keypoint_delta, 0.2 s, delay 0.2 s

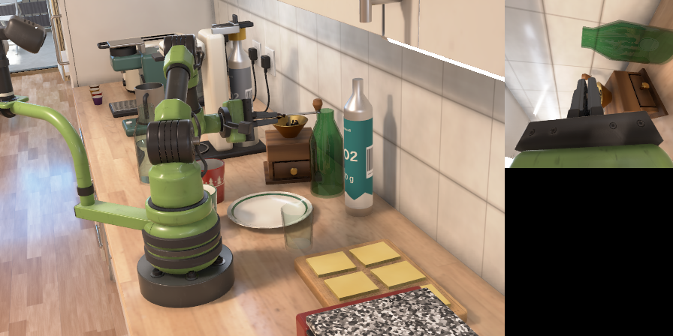R 10 465 1482, 94 8 33, 3 94 -33, 3. Camera 653, -2 37 93, 100 7 0

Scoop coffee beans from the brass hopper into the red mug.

R495482498503501494503493498
